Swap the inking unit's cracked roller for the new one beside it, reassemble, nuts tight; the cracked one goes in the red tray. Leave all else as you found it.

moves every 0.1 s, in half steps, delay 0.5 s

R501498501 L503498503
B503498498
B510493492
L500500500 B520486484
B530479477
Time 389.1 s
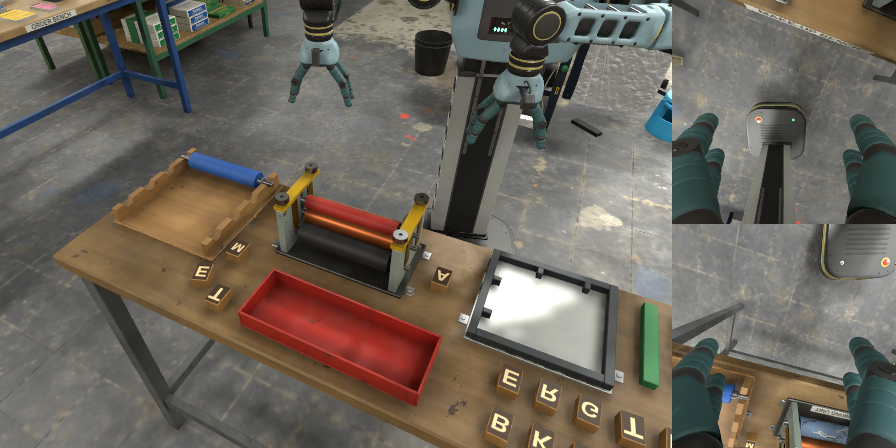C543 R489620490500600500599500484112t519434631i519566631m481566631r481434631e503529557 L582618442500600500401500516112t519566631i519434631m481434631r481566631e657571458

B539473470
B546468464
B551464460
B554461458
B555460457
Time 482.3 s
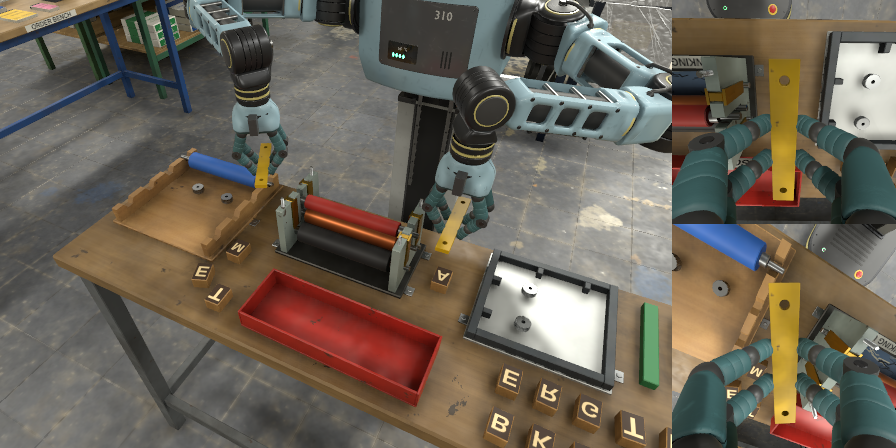C543 R460625430501600499599500512015t519485629i519516631m481516630r481485630e431568499 L549625384500600500590500456015t519515629i519484630m481484630r481515630e621582399

R422566546501432502500e502516539 L579564465
R443566533499450503500e498512523 L555566475
R464564522499466503500e500510509 L537564484
R479556513 L521558492
R492548506 L510548497
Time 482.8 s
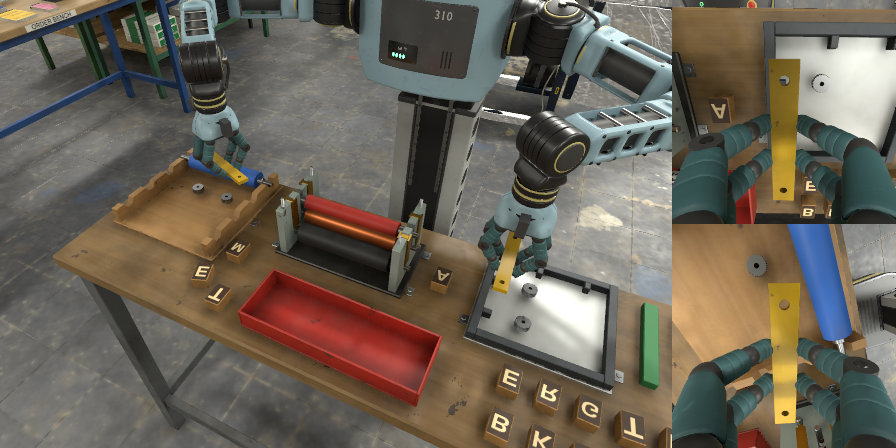C543 R437636442501600500570499572015t519485629i519516631m481516630r481485630e428574517 L571636373500600500590500456015t519515629i519485630m481485630r481515630e638583407

R499536503 L503536501
R501528502 L501528502
R501516502500500500500t500529483m500454460 L500516504
R503508501 L500508504
R503502501
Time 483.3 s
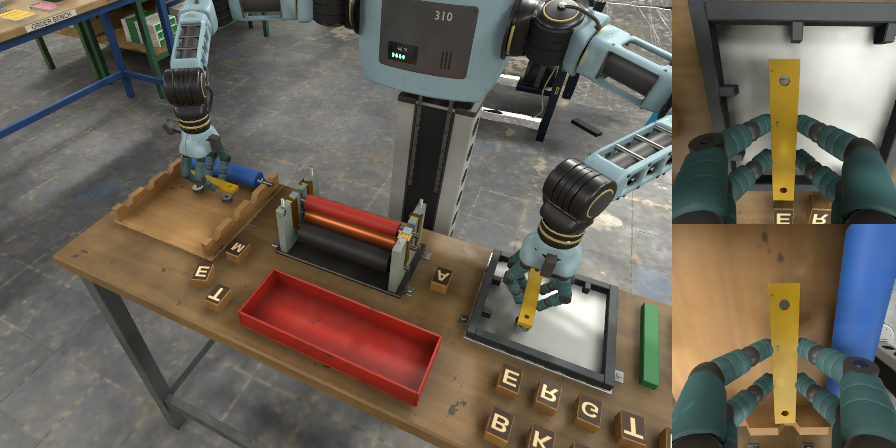C543 R427650448500600500545500589015t519485629i519516631m481516630r481485630e428577523 L580650368500600500590500456015t519515629i519485630m481485630r481515630e643586411

Lt500470482i500545461
hold
hold
R501500502t500516493i500471484m500472484r500527485 Lt500484493i500527485m500527486r500473486
Rt500501500i500501500m500500501r500500501 Lt500499500i500499500m500499500r500499500
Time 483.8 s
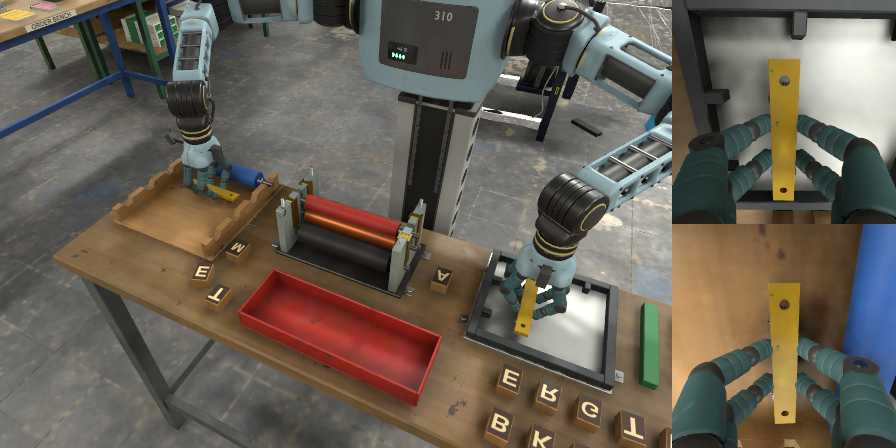C543 R427655448500600500545500590015t519485629i519516631m481516630r481485630e428578522 L580655368500600500590500456015t519515629i519485630m481485630r481515630e643587411

Rt500498500i500502500m500502500r500498500 Lt500502500i500498500m500498500r500502500
Rt500496500i500504500m500504500r500496500 Lt500504500i500496500m500496500r500504500
Rt500494500i500507499m500506499r500493499 L500500500t500506500i500494500m500494500r500506500
Rt500492501i500507500m500507500r500492500 Lt500507501i500493500m500493500r500507500
Rt500495501i500505500m500505500r500495500 Lt500505501i500495500m500495500
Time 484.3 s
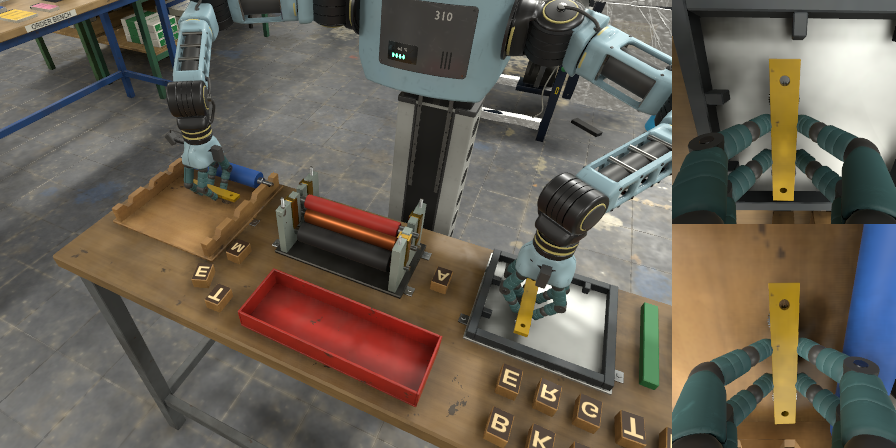C543 R427655448500600500545500590016t519485629i519516631m481516630r481485630e428578521 L580655368500600500590500456016t519516630i519484630m481484630r481516630e643587411

hold
Rm500501501 Lm500499501
Lr500500501
R501494502 L501496502
R501490502 L501490502
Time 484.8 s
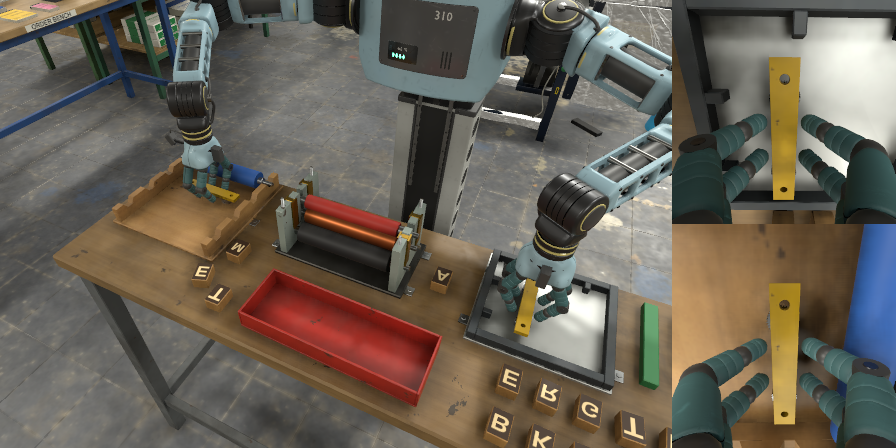C543 R427655448500600500545500590032t519477630i519524631m481523630r481477630e428578521 L580656368500600500590500456031t519523630i519476631m481476630r481523630e643587411

R501478502r500499501 L501478502
R501464502 L501462502e501482497
R504450500498504501500 L498450505e501480497
R512440496496510502500 L489446510498500501500
R529438490495522503500 L472444521493500504500
R550436479490536503500 L451442531487500506500
R573436468486556503500 L429438545482500509500
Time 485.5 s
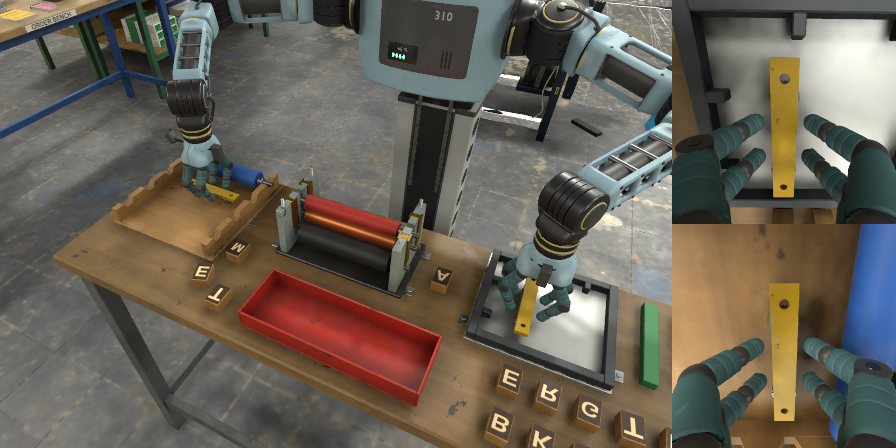C543 R427654448500600500545500590034t519475630i519525631m481525631r481475631e428578522 L580654368500600500590500456034t519525631i519475631m481475631r481525631e643587411

R592434456479574504500 L404438559479500511500
R605438452474584502500 L390440571475500513500
R612442451470590499500e503476452 L383444574471500514500i500500501
R613450452469592496500 L382448577472502516500
R614456454467592492500 L382454577472502516500
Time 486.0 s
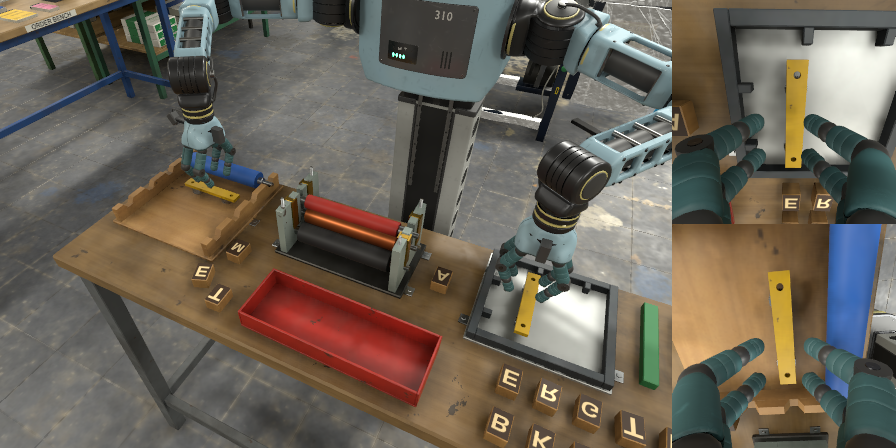C543 R431642446499600497554503584034t519475630i519525631m481525631r481474631e428575523 L576643370499600496590500456034t519525631i519475631m481475631r481525631e643584411

R613464457464590487500 L388460572474502515500e410504458
R613470457462590483500 L404470562478500513500e410498464
R605478463464582482500 L426480548481500512500
R592488469469572482500 L450492534487500509500
R575500476475554486500e519524435 L471508522
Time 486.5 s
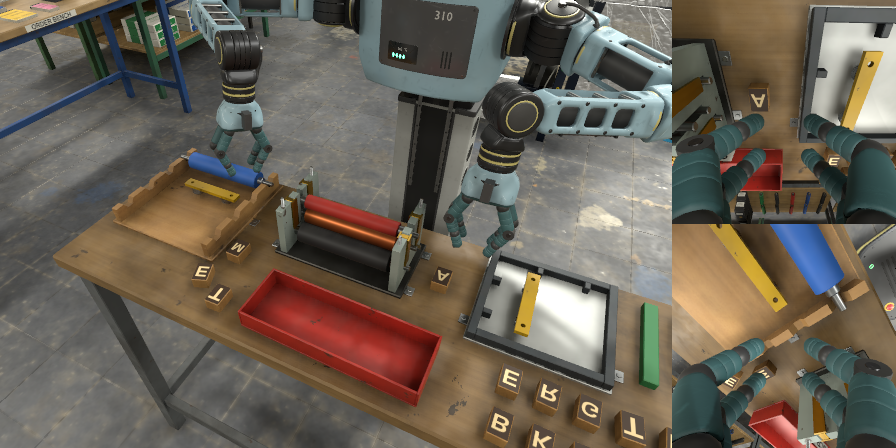C543 R452629435490598482591516537034t519475631i519525631m481525631r481474631e428571516 L554631384490597477590499456034t519525631i519475631m481475631r481525631e635584405

R553510485481538489500e513564451 L487526511
R531522491487522493500e509584473 L496538506
R513536498e504572491 L501538502
R503540501496504497500 L501528502
R500540504 L501518502
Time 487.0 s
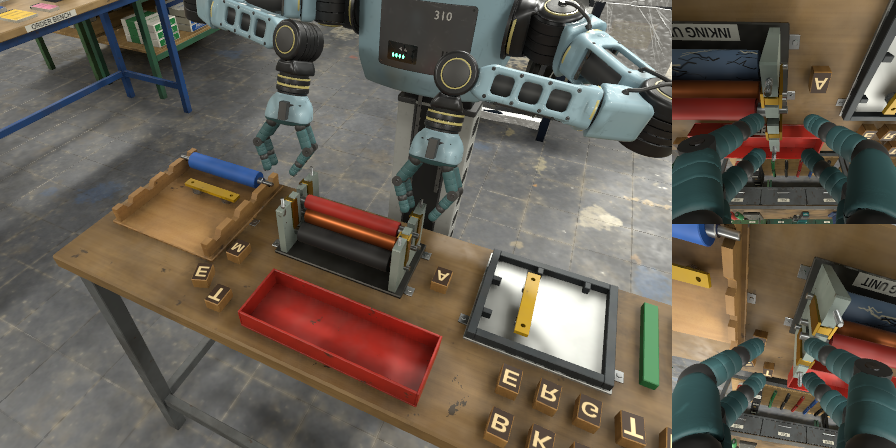C543 R474623426482592466596508473034t519475631i519525631m481525631r481474631e431568499 L534625396482591462590500456034t519525631i519475631m481475631r481525631e618584399

R500530504
R501518502
hold
hold
R501500502
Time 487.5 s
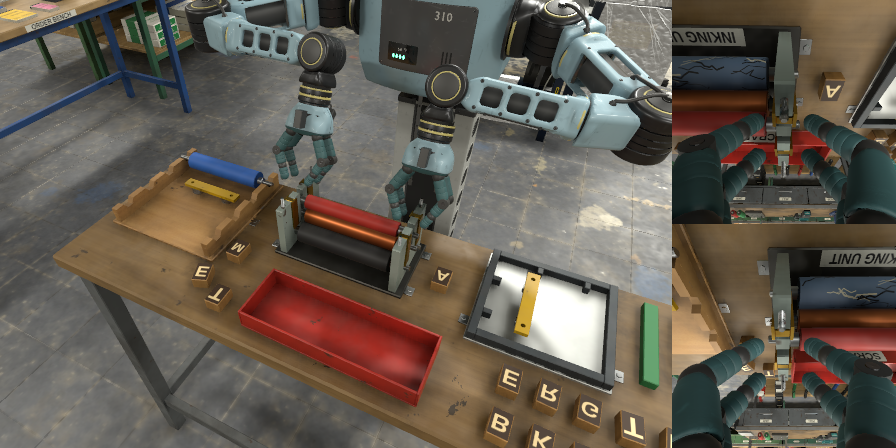C543 R481628423480590461590500456034t519475631i519525631m481525631r481474631e433581493 L532631397481590461590500456034t519525631i519475631m481475631r481525631e617587399

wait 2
Rt500511501i500489501m500489500r500511500 Lt500489501i500511500m500511500r500494500
Rt500503500i500495499m500493498r500507498
R501498502t500503500i500497500m500495499r500505499 Lt500495500i500506500m500506500r500494500
Rt500505500i500494500m500495500r500505500 Lt500498499i500502499m500505499r500494499
Rt500508499i500490498m500491498r500509498 Lt500497499i500503499m500502499r500498499
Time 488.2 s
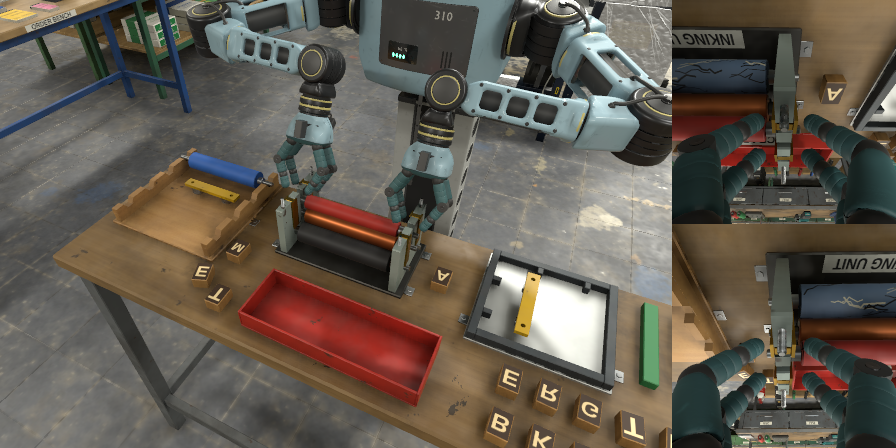C543 R481632423481590461589500455034t519475631i519525631m481525631r481474631e433583493 L532632397480590461590500456034t519525631i519475631m481475631r481525631e617588399

Rt500504500i500496500m500497500r500503500 Lt500490497i500512496m500511496r500491497
Rt500504498i500494498m500496498r500504498 Lt500485495i500521492m500518492r500483493
Rt500510496i500485494m500490496r500511496 Lt500482492i500527487m500522489r500478490
Rt500516493i500477489m500481491r500519491 Lt500483493i500526488m500515492r500485492
Ri500477489 Lt500486494i500522490m500509496r500491496
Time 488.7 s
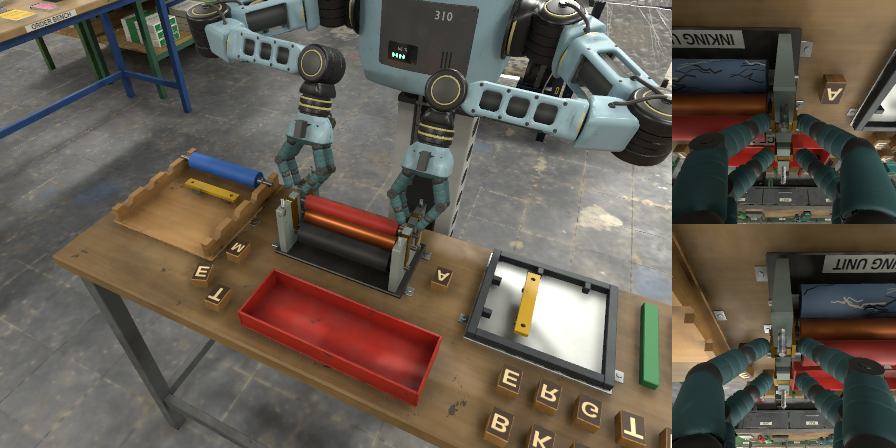C543 R481632423481590461590500455022t519481631i519519631m481518631r481482631e433583493 L532632397480590461590500456019t519517631i519482632m481484631r481518631e617588399

Rt500517493i500476489m500487493r500513493 Lt500487495i500520491m500506497r500494497
Lt500488495i500519492m500505498r500495498
Lt500489496i500518493m500504498r500496498
Lt500490496i500517493r500497498
Li500516494m500503499r500497499
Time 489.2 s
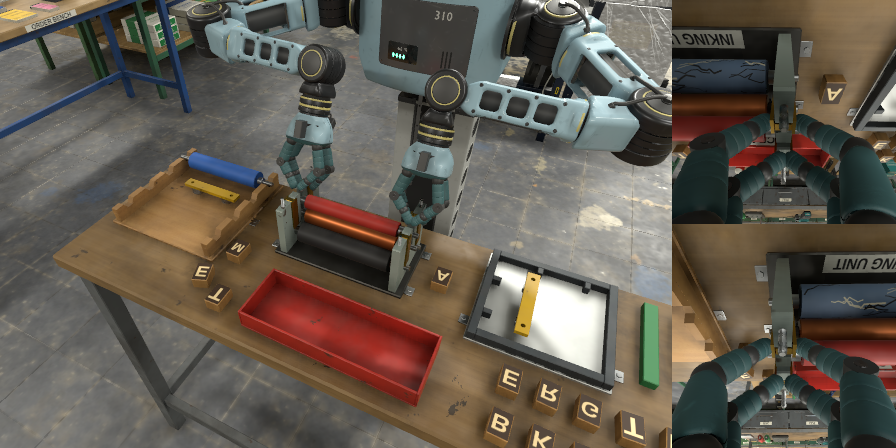C543 R481632423481590461590500455016t519484631i519516631m481506627r481494627e433583493 L532632397480590461590500456015t519515631i519483631m481496627r481507627e617588399

hold
R501494502 L501494502t500489496i500517493m500504498r500496498
R501490502 L501490502r500495498
R501482502 L501482502
R501470502 L502470504
R502456504 L502454504
R502440504 L501440502
R501422502 L501424502i500516494m500503499r500497499
R501408502 L501408502
R497414504 L507414501
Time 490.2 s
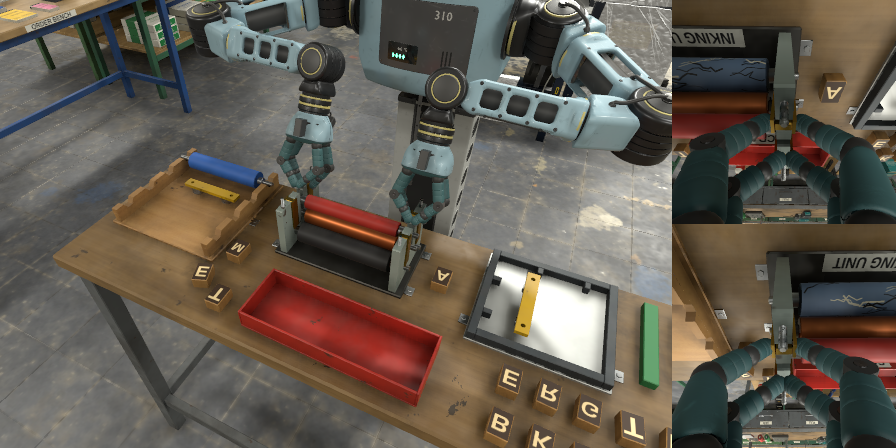C543 R481631423481590461590500455016t519484630i519516631m481506627r481494627e433582493 L532631397480590461590500456016t519515631i519483631m481495627r481508628e617587399

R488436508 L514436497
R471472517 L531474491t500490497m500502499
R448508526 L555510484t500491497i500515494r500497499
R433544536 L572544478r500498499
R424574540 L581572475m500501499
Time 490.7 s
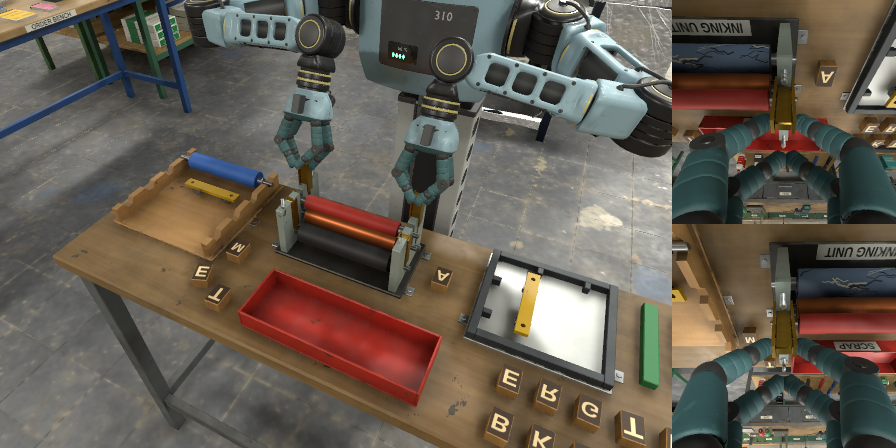C543 R481618423481590461590500455015t519485630i519516631m481506627r481494627e433577493 L532618397480590461590501456016t519515631i519483631m481495627r481508628e615582398

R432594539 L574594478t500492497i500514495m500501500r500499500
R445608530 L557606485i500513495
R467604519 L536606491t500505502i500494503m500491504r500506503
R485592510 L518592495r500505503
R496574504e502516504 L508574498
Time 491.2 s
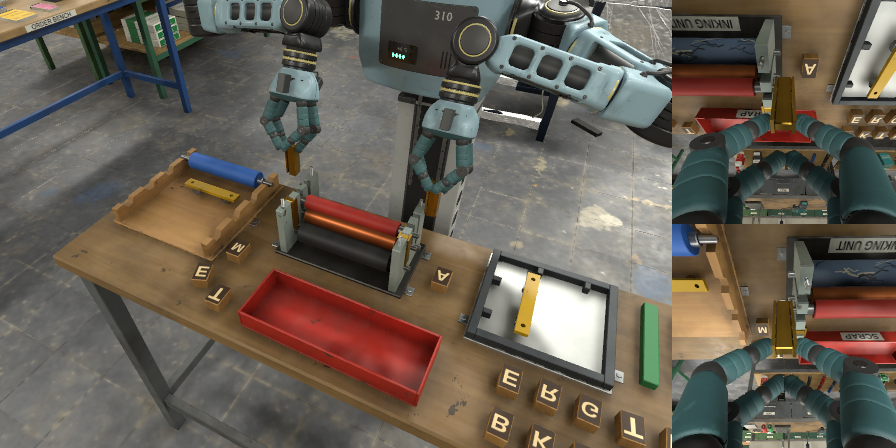C543 R474613427481590461590499455015t519485630i519516631m481506627r481494627e430576501 L540613395480590461590501455016t519515631i519483631m481495627r481508628e624581400

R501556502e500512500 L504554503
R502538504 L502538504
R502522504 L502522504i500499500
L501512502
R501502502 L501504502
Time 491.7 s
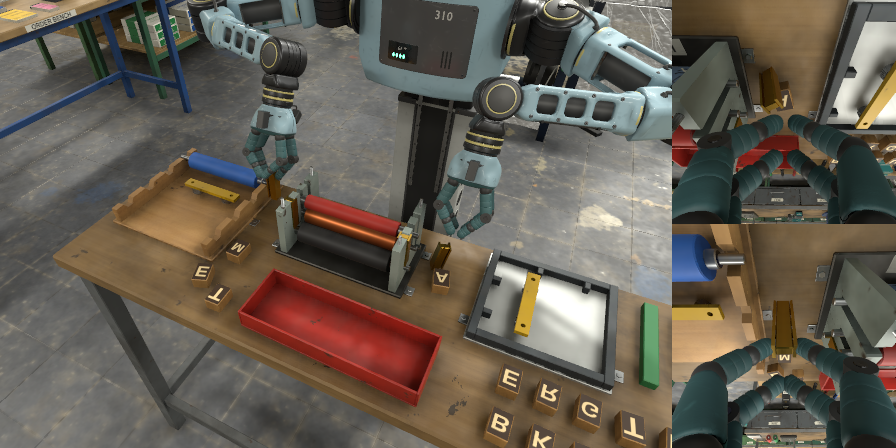C543 R463634432481590461590500455016t519485630i519516631m481506627r481494627e428584515 L551634391480590461590500456006t519512630i519490630m481490630r481512630e638587408

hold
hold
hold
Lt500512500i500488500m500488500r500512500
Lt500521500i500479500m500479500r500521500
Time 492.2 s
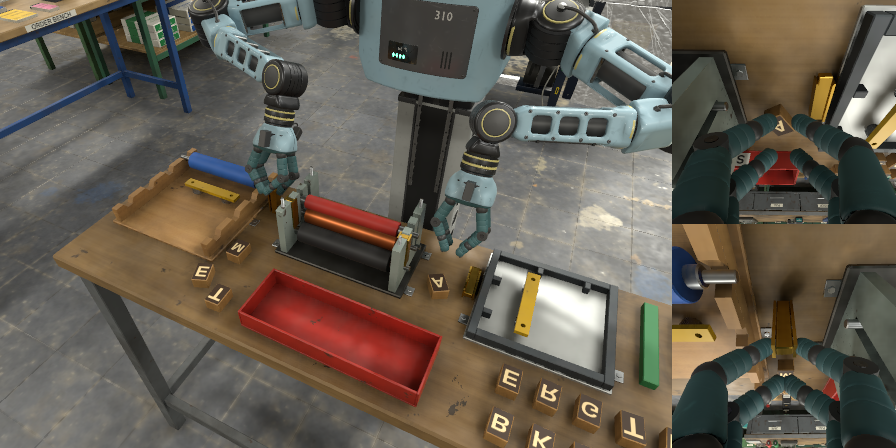C543 R463643432481590461589500455015t519485630i519516631m481506627r481494627e428586515 L551643391480590461590500456012t519514631i519486631m481486631r481514631e638590409

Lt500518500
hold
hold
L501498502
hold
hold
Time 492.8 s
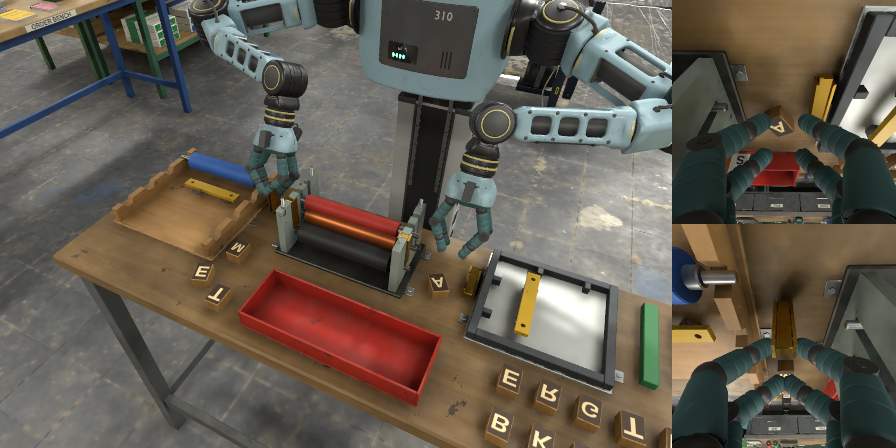C543 R463643432481590461590500455015t519485630i519516631m481506627r481494627e428586515 L551643391480590461590500456031t519524631i519477632m481477632r481522632e638590409

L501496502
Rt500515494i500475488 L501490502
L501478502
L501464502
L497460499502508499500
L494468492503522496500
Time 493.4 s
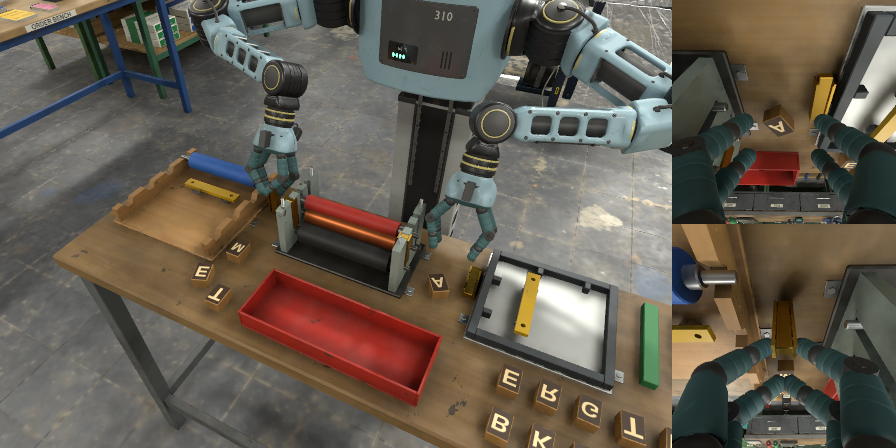C543 R463643432481590461590500455015t519485630i519516631m481506627r481494627e428586515 L551643391480590461590500456053t519534631i519465631m481465631r481534631e638590409

L484488481505548493500e501484497
L473504464508582489500e500484496
L466520454507610492500
L464530451505626497500
L468538458502614504500
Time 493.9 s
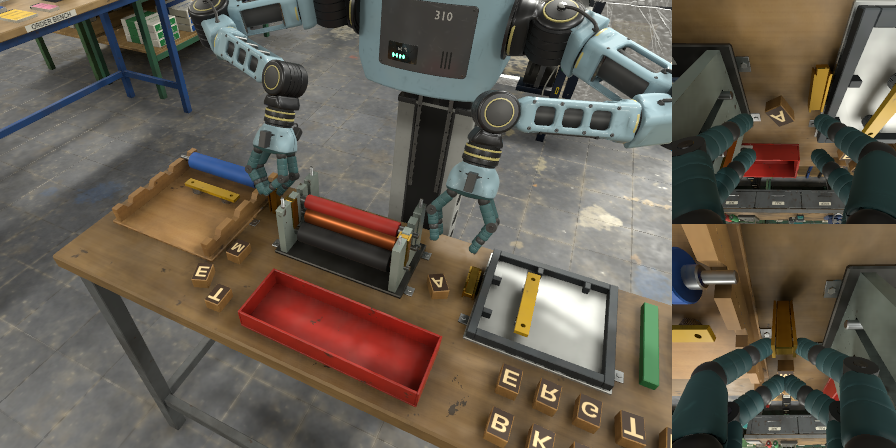C543 R463643432481590461590500455016t519485630i519516631m481506627r481494627e428586515 L551637391480590462589500454053t519534631i519465631m481465631r481535631e639588408

L478542469499588507500
L489544483497554508500
L496538493498528505500
L500528500
L501518502
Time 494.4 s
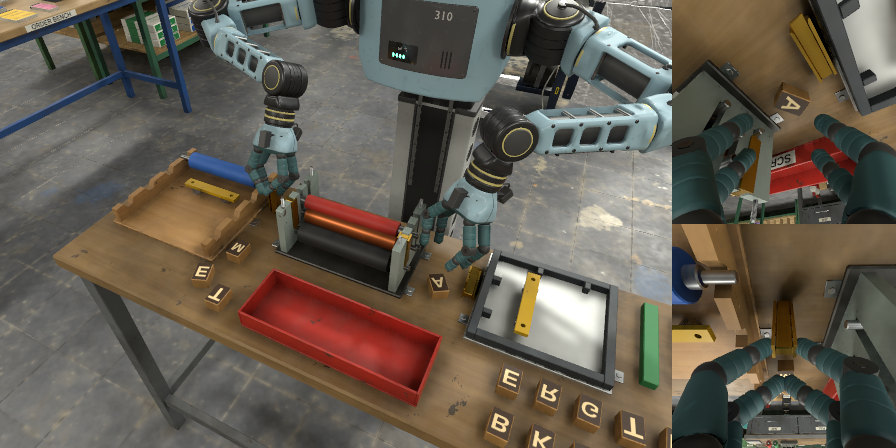C543 R463643432481590461590500455016t519485630i519516631m481506627r481494627e428586515 L544640383467593486540500408053t519534631i519465631m481465631r481535631e638586407

hold
hold
hold
hold
L499508503
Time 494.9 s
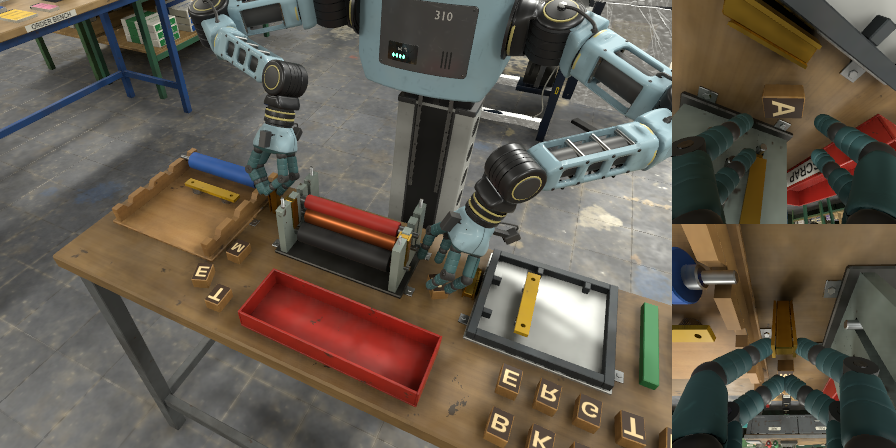C543 R463643432481590461590500455016t519485630i519516631m481506627r481494627e428586515 L542648380461592497508500400053t519534631i519465631m481465631r481535631e636589407

L497520504499500498500
L500528504
L499532503
L501528502
L501522502
L501514502
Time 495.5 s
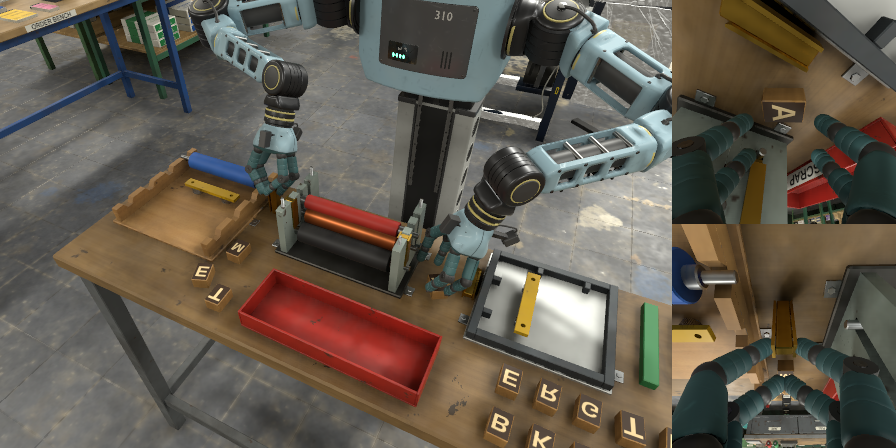C543 R463643432481590461590500455016t519485630i519516631m481506627r481494627e428586515 L542650380461592497508500400053t519534631i519465631m481465631r481535631e635590407

hold
L501502502
hold
hold
Lt500488500i500512500m500512500r500488500
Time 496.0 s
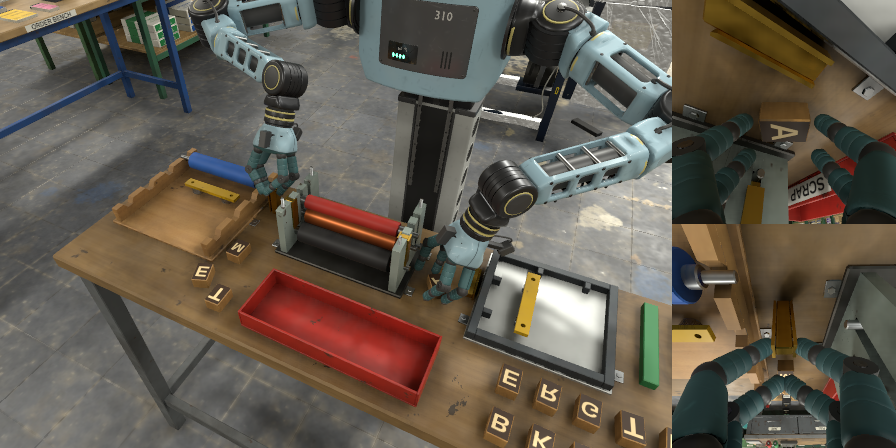C543 R463643432481590461590500455016t519485630i519516631m481506627r481494627e428586515 L542656380462592497508500400053t519534631i519465631m481465631r481535631e634592407

hold
Lt500493500i500508500m500508500r500492500
Lt500496498i500508498m500507498r500493498
Lt500490497i500518495m500514495r500486495
Lt500484494i500526490m500522491r500478491
Li500525491m500518493r500482493
Lt500482495i500527491m500513495r500487495
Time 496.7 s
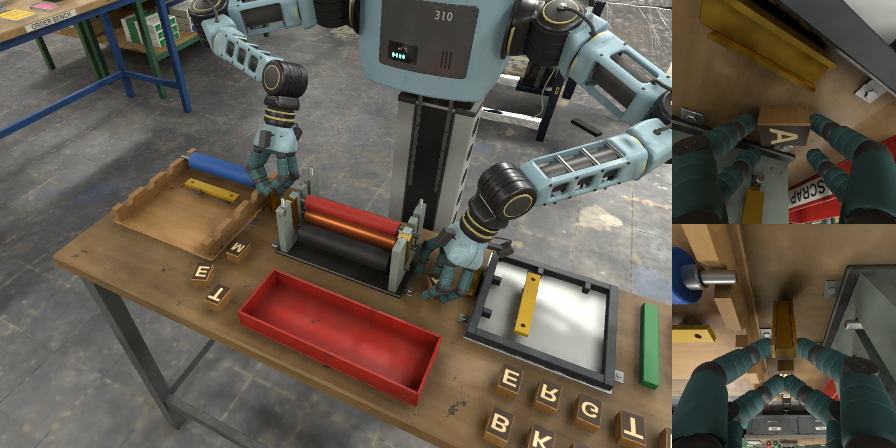C543 R463643432481590461590500455016t519485630i519516631m481506627r481494627e428586515 L542657380462592497508500400039t519527631i519471632m481472632r481527632e634592407

Lm500506499r500495499
hold
hold
L501498502
L501496502t500484496i500525492m500502499r500497499
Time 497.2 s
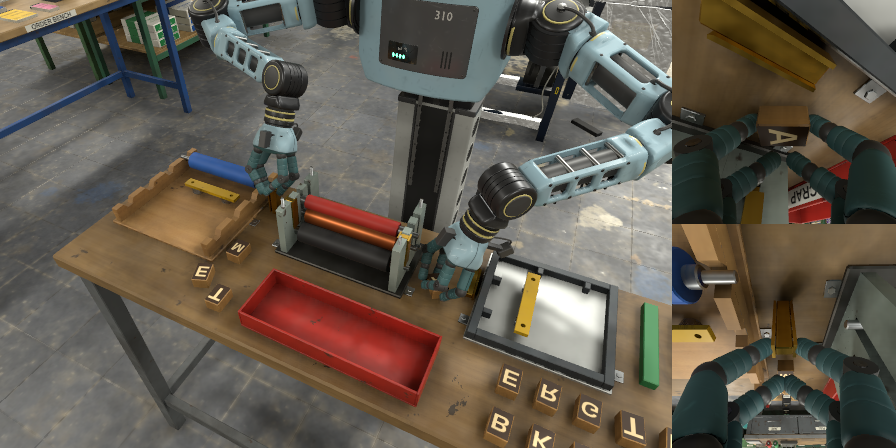C543 R463643432481590461590500455016t519485630i519516631m481506627r481494627e428586515 L542657380462592497508500400036t519525630i519473631m481492625r481507625e634592407

Lt500486496i500523492m500500499r500499499
L501492502i500522493m500499500r500500499
L501488502t500487497i500521494m500498501r500501501
L504484507500518500500r500501501
L505486515499552498500t500486496i500523493m500501499r500499500
L512492523499584498500i500522493
L513498527500600500500i500521494m500501500r500499500
L512504523501586502500t500487497m500499501r500501500
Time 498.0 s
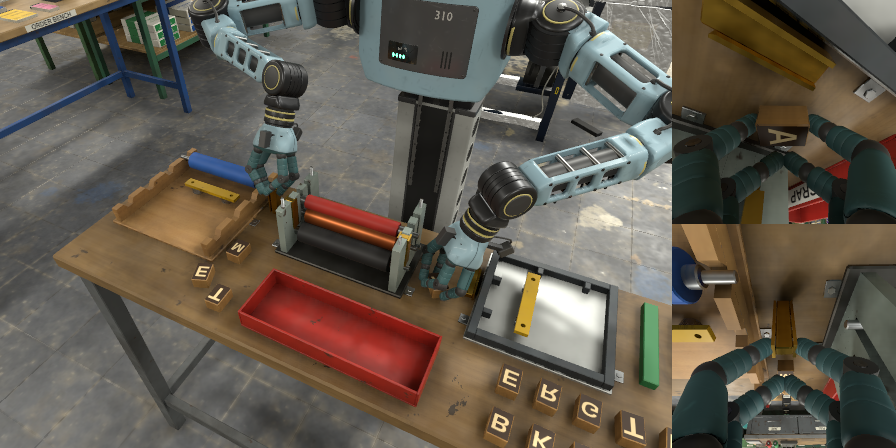C543 R463643432481590461590500455016t519485630i519516631m481506627r481494627e428586515 L542656380462592497508500400036t519525631i519473631m481493626r481507626e634592407

L508510516501554502500
L504514509
Li500520494
L501506502t500488497m500499500
Li500519495r500501501
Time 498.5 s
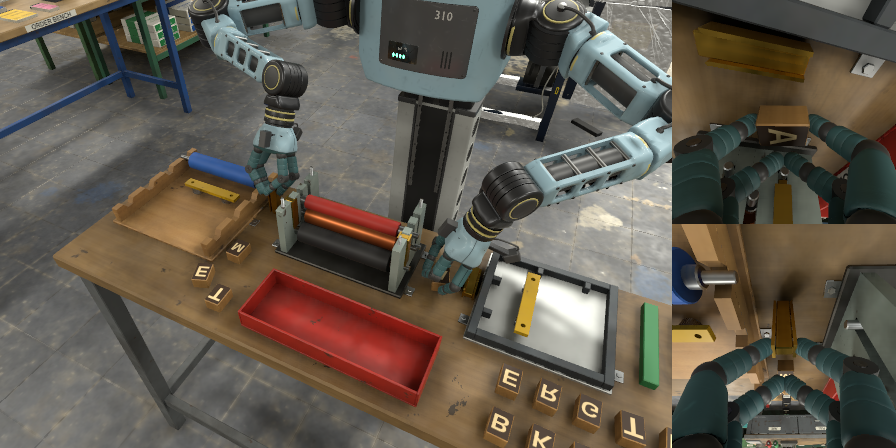C543 R463643432481590461590500455016t519485630i519516631m481506627r481494627e428586515 L543654383464593511470500405036t519525631i519473631m481493626r481507626e633592406

Lm500498500
Lm500499500
Li500520494
Lm500501500
Lt500494499i500510498
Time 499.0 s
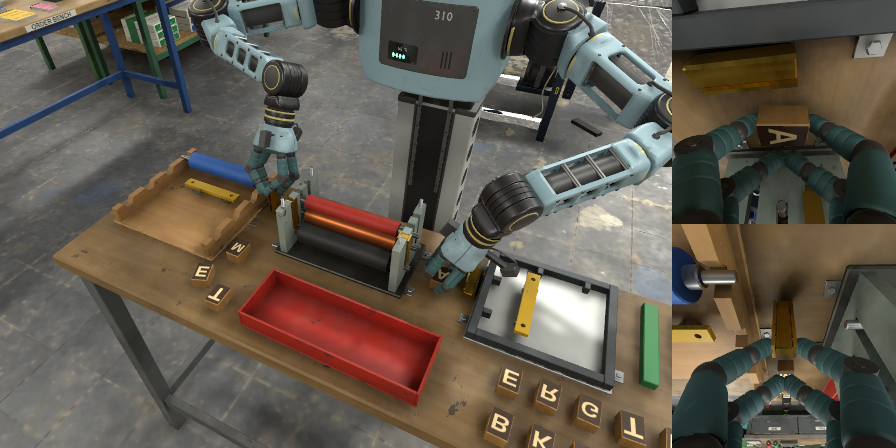C543 R463643432481590461590500455016t519485630i519516631m481506627r481494627e428586515 L544656386467592520448500415036t519525631i519473631m481492627r481508626e632593405

Lt500499500i500499500m500499500
Lt500502500i500498500m500497500r500502500
Ri500474487 Lt500504500i500496500m500495501r500504501
Lt500511500i500491500m500483503r500518503
Lt500522500i500479500m500469504r500531504
Lm500467504r500533503
Li500488499m500475501r500525501
hold
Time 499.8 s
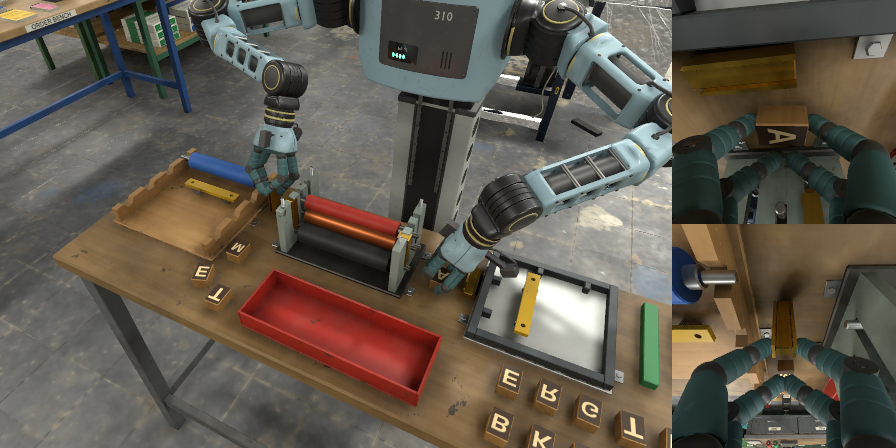C543 R463643432481590461590500455016t519485630i519516631m481506627r481494627e428586515 L544656385467592520448500415040t519526631i519470631m481490627r481510627e631593405

hold
Lm500497500r500503500
hold
L501494502
L501490502
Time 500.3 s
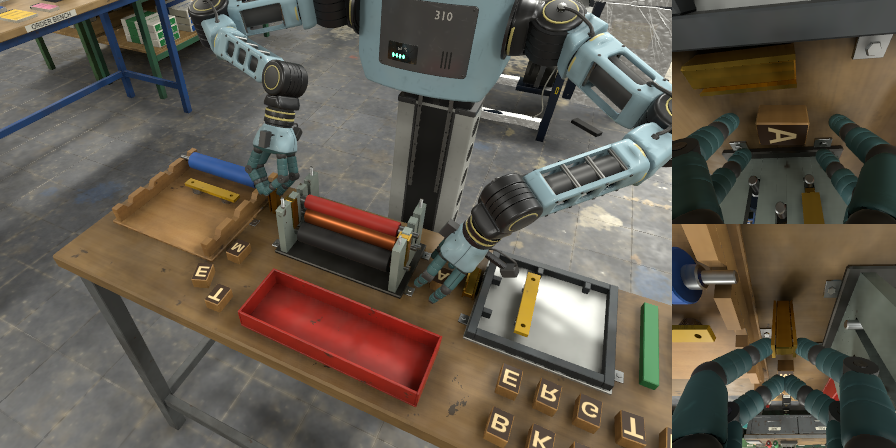C543 R463643432481590461590500455015t519485630i519516631m481506627r481494627e428586515 L544656385467592520448500414081t519548631i519451632m481457632r481542632e631593405

L501478502
L501464502
L515452504503496505500
L539446503508490516500
L565456501513484525500
L579474501514482529500
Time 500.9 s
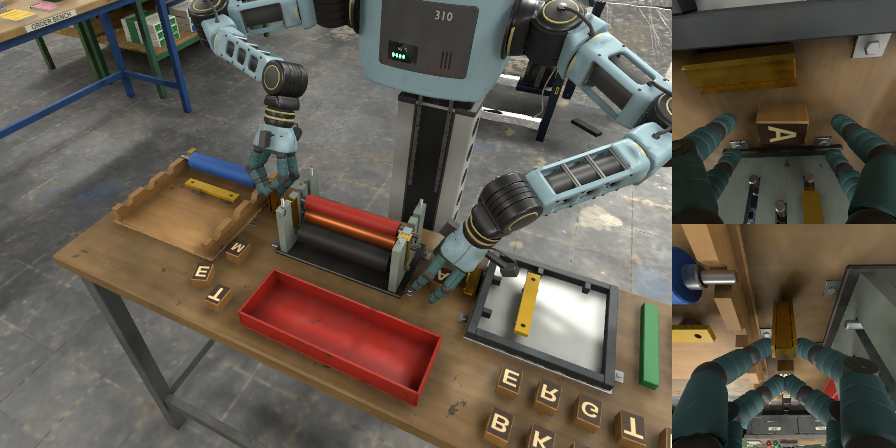C543 R463643432481590461590500455015t519485630i519516631m481506627r481494627e428586515 L544656385467592520448500414083t519549631i519450631m481451631r481549631e632593405

L568496502513486525500
L541512502510490515500
L516520501
L503516501
hold
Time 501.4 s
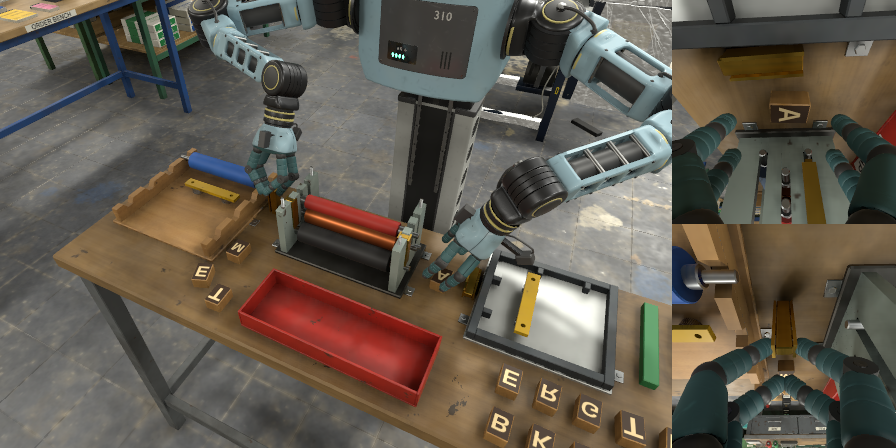C543 R463643432481590461590500455015t519485630i519516631m481506627r481494627e428586515 L549647385460589521452499412083t519549631i519450631m481451631r481549631e639589409

hold
L501500502
hold
hold
L499508503498502501500
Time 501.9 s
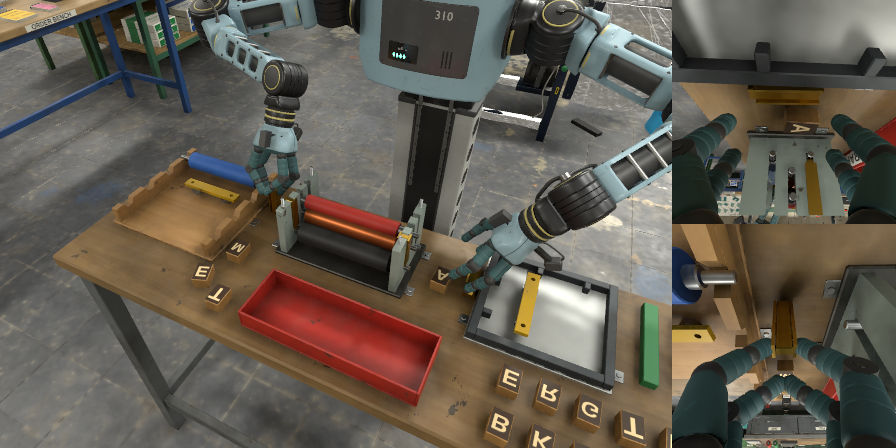C543 R463643432481590461590500455015t519485630i519516631m481506627r481494627e428586515 L557648385448582523459500409083t519549631i519450631m481451631r481549631e648587415

L500518504
L502528504
L501532502
L501528502
L501522502
